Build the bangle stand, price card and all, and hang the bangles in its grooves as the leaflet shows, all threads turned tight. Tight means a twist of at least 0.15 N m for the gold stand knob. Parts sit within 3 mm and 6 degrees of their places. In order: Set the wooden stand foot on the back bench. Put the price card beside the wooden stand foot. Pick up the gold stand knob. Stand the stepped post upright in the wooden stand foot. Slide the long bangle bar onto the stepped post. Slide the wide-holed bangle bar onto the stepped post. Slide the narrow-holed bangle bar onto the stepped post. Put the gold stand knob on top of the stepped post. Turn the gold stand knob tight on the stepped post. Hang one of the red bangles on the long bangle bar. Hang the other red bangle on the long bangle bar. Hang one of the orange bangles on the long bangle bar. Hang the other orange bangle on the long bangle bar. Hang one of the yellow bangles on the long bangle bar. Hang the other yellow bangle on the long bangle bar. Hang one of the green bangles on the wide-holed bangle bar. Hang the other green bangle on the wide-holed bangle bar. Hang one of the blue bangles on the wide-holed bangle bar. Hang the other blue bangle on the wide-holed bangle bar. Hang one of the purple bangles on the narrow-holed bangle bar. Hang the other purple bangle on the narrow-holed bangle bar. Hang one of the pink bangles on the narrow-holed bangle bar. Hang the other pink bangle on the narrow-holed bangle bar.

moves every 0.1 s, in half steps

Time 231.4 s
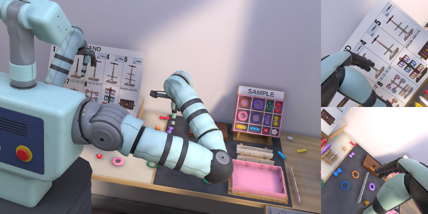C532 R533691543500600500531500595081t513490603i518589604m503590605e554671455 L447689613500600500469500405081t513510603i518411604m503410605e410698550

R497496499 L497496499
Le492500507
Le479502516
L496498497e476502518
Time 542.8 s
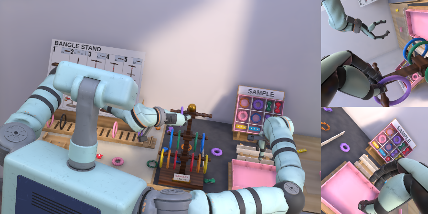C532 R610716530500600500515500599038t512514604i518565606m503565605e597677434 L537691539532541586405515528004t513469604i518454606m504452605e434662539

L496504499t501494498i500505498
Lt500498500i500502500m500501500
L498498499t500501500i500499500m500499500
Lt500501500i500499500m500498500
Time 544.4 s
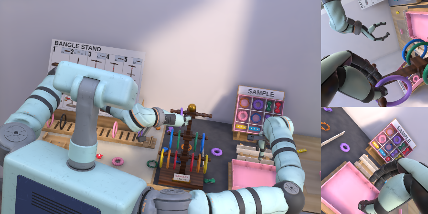C532 R610716530500600500515500599038t512514604i518565606m503565605e597677434 L537692540535541585406516531015t513474605i518446605m504447605e434663539

hold
hold
L493486473
L484482450t500499500i500502500m500501500e509486496
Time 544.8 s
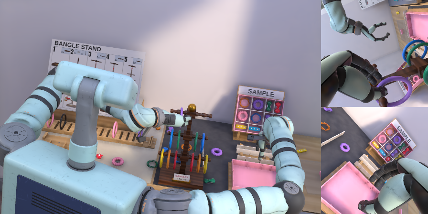C532 R610716530500600500515500599038t512514604i518565606m503565605e597677434 L537691538535541584406516531015t513474605i518446605m504447605e434662539

L462510462496498501500t500496499e486500503
L437546487490498502500t500499500i500501500e458528512
L425566504488498503500i500501500e442542514
L423574513488498503500e435546512
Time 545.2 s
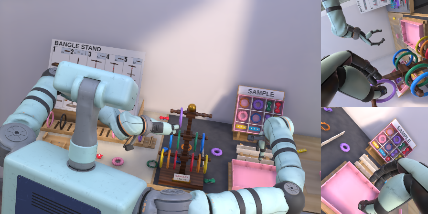C532 R610716530500600500515500599038t512514604i518565606m503565605e597677434 L525699533533546582406516529012t513473605i518448605m504448605e427666541

L425574514488498501500e428546509
L428574516488498503500e429544503
L435568530488498503500e427532497
L445562553488498503500e430520492
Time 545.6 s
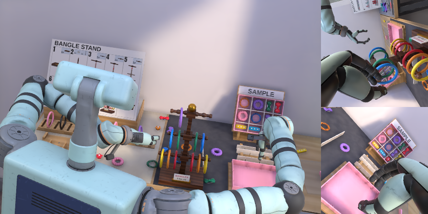C532 R610716530500600500515500599038t512514604i518565606m503565605e597677434 L510716538531554578405517526012t513473605i518449605m504448605e410675542

L458552574488498503500e442510491
L470542590488498503500e461500493
L478538596488498503500
L480536595490498502500
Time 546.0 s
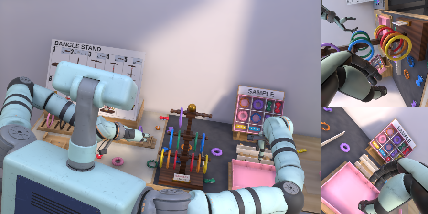C532 R610716530500600500515500599038t512514604i518565606m503565605e597677434 L503727557529561574404517523012t513473605i518449605m504448605e400676541

L480534595490498500500
L480534595490498500500
L482534593490498502500
L484538588490498502500
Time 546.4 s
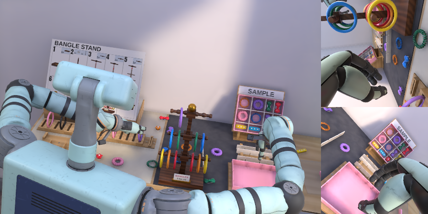C532 R610716530500600500515500599038t512514604i518565606m503565605e597677434 L499736578527567569404517521012t513473605i518449605m504448605e400678541

L494542569
L504542549
L506524523500500500500
L501506504
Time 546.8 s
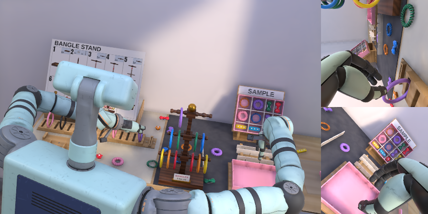C532 R610716531500600500515500599038t512514604i518565606m503565605e597677434 L499745590527569567404517520012t513473605i518449605m504448605e405684541

hold
hold
hold
hold
L501496498
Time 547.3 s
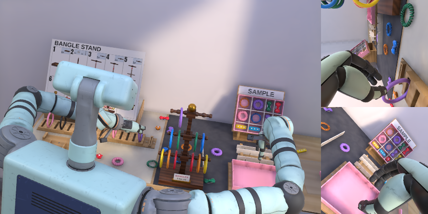C532 R610716530500600500515500599038t512514604i518565606m503565605e597677434 L499745590527569567404517520012t513473605i518449605m504448605e405684541

L503496497
hold
hold
hold
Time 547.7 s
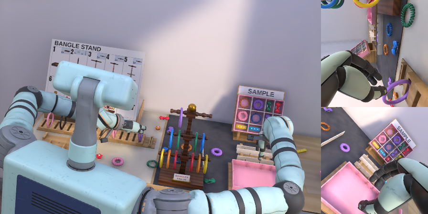C532 R610716530500600500515500599038t512514604i518565606m503565605e597677434 L500745590527569567404517520012t513473605i518449605m504448605e405684541

L502514516500500498500
L506528532499498496500
L504522526
L502508510
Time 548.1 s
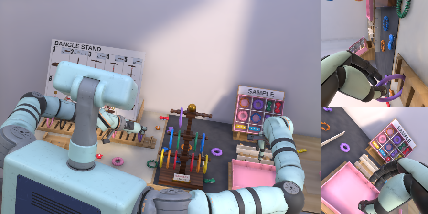C532 R610716531500600500515500599038t512514604i518565606m503565605e597677434 L502750595527569567404519519012t513473605i518449605m504448605e409690541

L498500500
L498496499
hold
hold
Lt500497500i500502500m500503500
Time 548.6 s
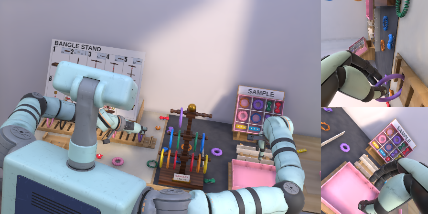C532 R610716530500600500515500599038t512514604i518565606m503565605e597677434 L502750595527569567404519519012t513473605i518449605m504448605e409690541

Lt500494500i500504500m500505500
Li500504500m500505500
Lt500494500i500505500m500506500
Lt500498499i500501500m500501499
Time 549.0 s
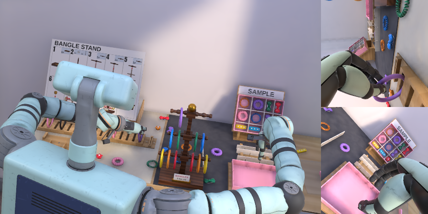C532 R610716530500600500515500599038t512514604i518565606m503565605e597677434 L502750595527569567404519519005t513470605i518452606m504452606e409690541

Lt500493497i500503498m500502498
Lt501491497i500503498m500502498
L498496499i500504498
L498494499m500503499
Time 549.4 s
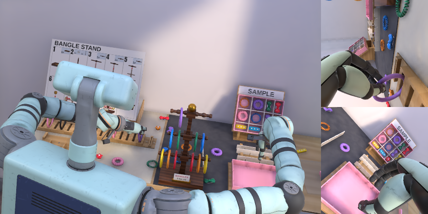C532 R610716530500600500515500599038t512514604i518565606m503565605e597677434 L502750595527569567404519519004t513468605i518452605m503452605e409690541

L498486499m500504499
L497478497
L497468495
L498458490
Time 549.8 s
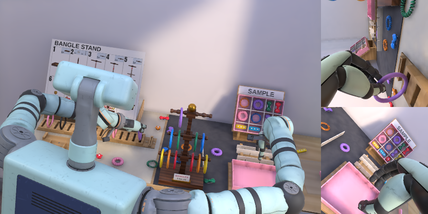C532 R610716530500600500515500599038t512514604i518565606m503565605e597677434 L501746595527569567404519519004t513468605i518452605m503453606e408686541

L495456472
L492458450
L490458441
L490464443e481466496
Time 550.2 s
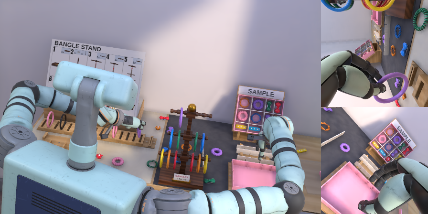C532 R610716530500600500515500599038t512514604i518565606m503565605e597677434 L500737586527569567404519519004t513468605i518452605m503453606e403678541

L495478464
hold
L500498498
L498496499500502500500
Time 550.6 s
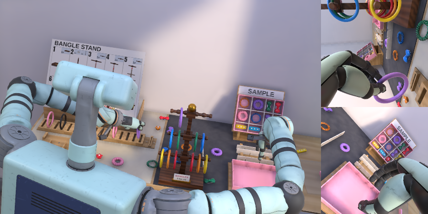C532 R610716530500600500515500599038t512514604i518565606m503565605e597677434 L499735582527569567404519519004t513468605i518452605m503453606e401675541

hold
hold
hold
hold
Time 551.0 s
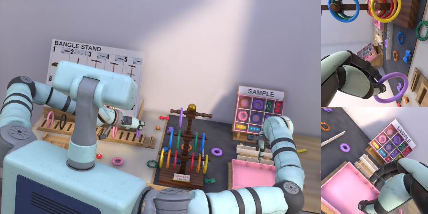C532 R610716530500600500515500599038t512514604i518565606m503565605e597677434 L499734582528569567404519520004t513468605i518452605m503453606e401675541

L515484459505500503500
L532470420507500504500
L536464405507500504500
L536466403508502506500
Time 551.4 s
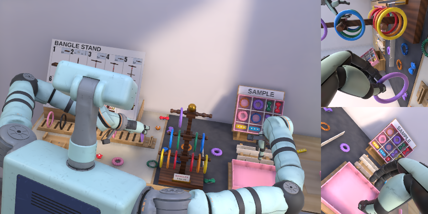C532 R610716530500600500515500599038t512514604i518565606m503565605e597677434 L505729568526567570403516521004t513468605i518452605m503453606e404672541

L535466407510502506500e547478505
L535466407510500506500e555478505
L535466407508500506500e563482503
L535466407508502506500e568484500
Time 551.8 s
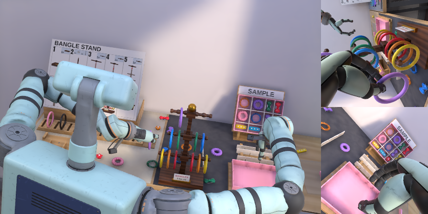C532 R610716530500600500515500599038t512514604i518565606m503565605e597677434 L513723547523563574403510522003t513468605i518452605m503453606e415667542

L535464405509502504500t499493498e573486497
L537464407509500504500e586484489
L545464413510500506500e593482484
L556462425512502505500e597480474
